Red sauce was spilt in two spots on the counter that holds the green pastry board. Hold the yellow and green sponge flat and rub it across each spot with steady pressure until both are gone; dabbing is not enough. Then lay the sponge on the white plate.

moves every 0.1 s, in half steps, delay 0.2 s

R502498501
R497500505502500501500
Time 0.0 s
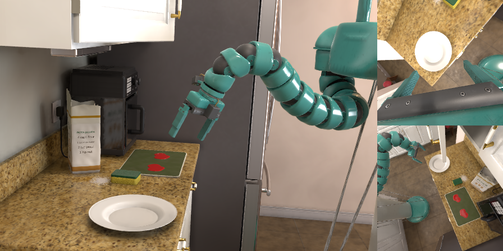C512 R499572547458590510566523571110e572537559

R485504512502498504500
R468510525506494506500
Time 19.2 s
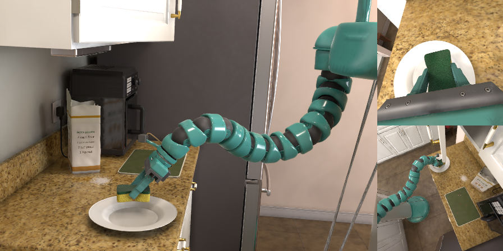C512 R461619546436576487481500598052e547585584

R503542488500492500500
R501530498499496502533
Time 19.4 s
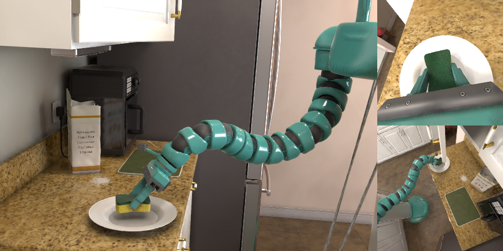C512 R462624541437576484475500597052e548587581

R501516503
R503508502
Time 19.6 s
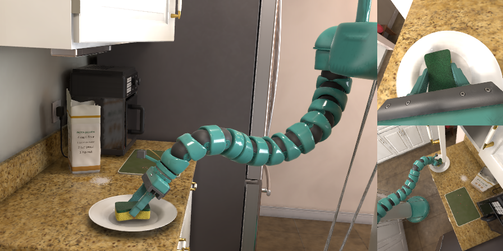C512 R461627541437576483474500596052e548589582

hold
hold
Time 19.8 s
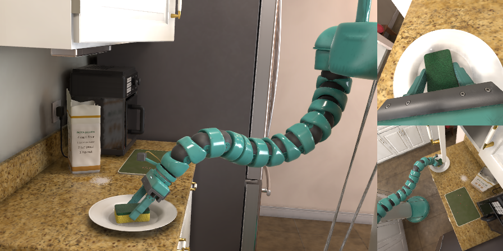C512 R462628541437575483473500596083e548590582

hold
hold
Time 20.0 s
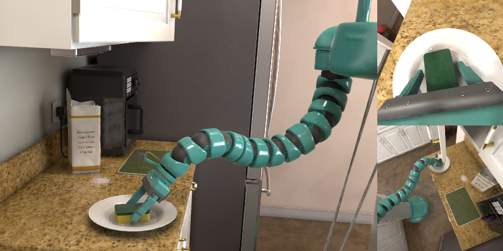C512 R462628541437575483473500596085e548590582

hold
hold
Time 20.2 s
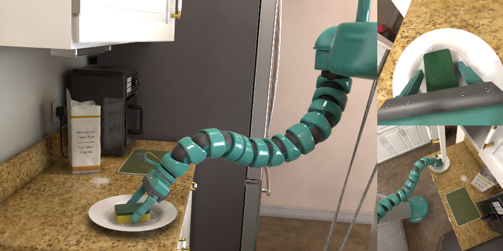C512 R462628541437575483474500596085e548590582

hold
R502498501
